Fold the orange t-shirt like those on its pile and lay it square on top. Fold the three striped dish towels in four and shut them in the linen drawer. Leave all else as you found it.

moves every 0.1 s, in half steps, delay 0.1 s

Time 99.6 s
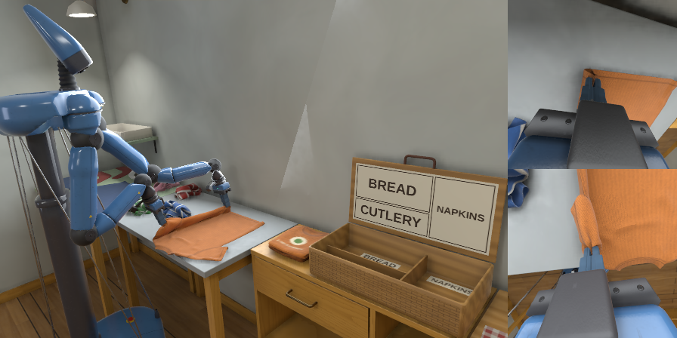C516 R383668641519596522572501431003e328641568 L453677706520598499569486429003e361621696

R538514463485480496500 L518510482511498504500
R538518463486480498500 L518512482510500506500
R538520463485482501500 L516512483509500504500
R535524467486484503500 L514514484509498504500
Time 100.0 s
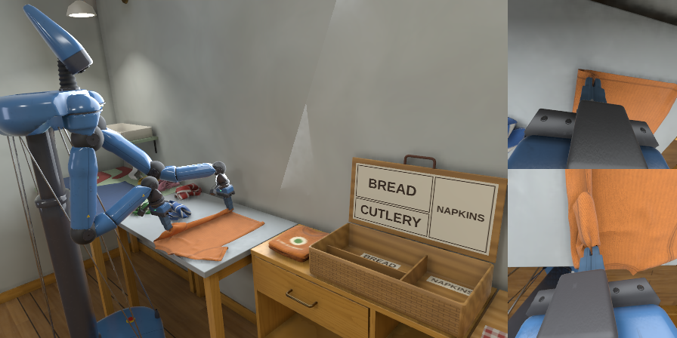C516 R393672632518597514583493445003e327641573 L457680702516598508570495428003e369615691

R532528471487484506500 L512514488507498505500
R524524477490488507500 L509512491504500504500
R515516486491492504500 L504510494504500503500
R508508494
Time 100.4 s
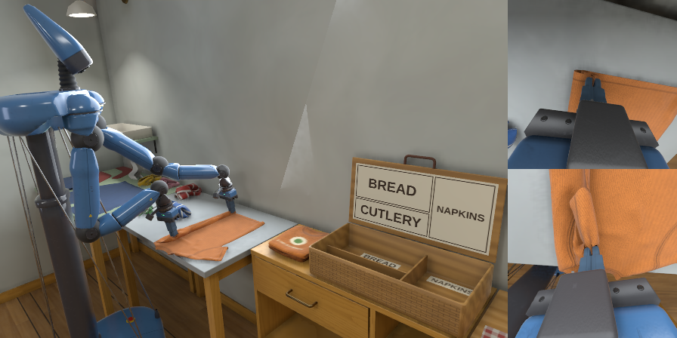C516 R398677627512599508588493453003e328642577 L459683700512599512570499429003e373610690

hold
hold
hold
hold
hold
